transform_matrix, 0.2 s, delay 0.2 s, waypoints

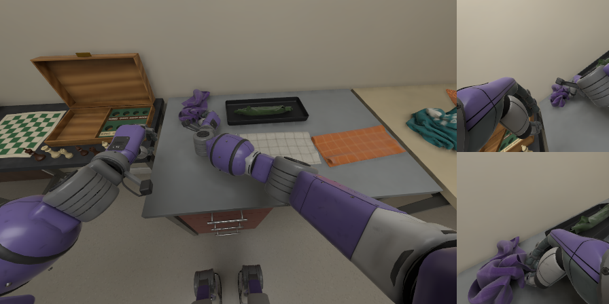R 688 65 817, 69 45 -57, 64 -74 18, 15, tips 15 32 125, 23 62 126, 6 62 125, -10 40 66. L 459 198 941, 53 0 -85, -85 7 -53, 17, tips 15 -31 124, 24 -62 125, 6 -63 125, -10 -40 66. Base. Head -5 55. Camera 160 -6 1296, 57 -5 -82, -9 -100 0
right matrix: 0.340 0.644 0.685 0.688 0.493 -0.742 0.454 0.065 0.801 0.184 -0.570 0.817; gripper: 0.015; thumb: 0.015 0.032 0.125; index: 0.023 0.062 0.126; middle: 0.006 0.062 0.125; ring: -0.010 0.040 0.066
left matrix: -0.056 -0.848 0.527 0.459 -0.998 0.067 0.002 0.198 -0.037 -0.526 -0.850 0.941; gripper: 0.017; thumb: 0.015 -0.031 0.124; index: 0.024 -0.062 0.125; middle: 0.006 -0.063 0.125; ring: -0.010 -0.040 0.066
base: 0.000 0.000 0.000
head: -0.086 0.958

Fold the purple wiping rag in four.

right matrix: 0.339 0.645 0.685 0.699 0.494 -0.741 0.455 0.073 0.801 0.184 -0.569 0.817; middle: 0.006 0.063 0.125
left matrix: -0.064 -0.847 0.528 0.458 -0.997 0.073 -0.004 0.198 -0.035 -0.527 -0.849 0.941; thumb: 0.015 -0.030 0.124; middle: 0.006 -0.064 0.125; ring: -0.010 -0.041 0.065
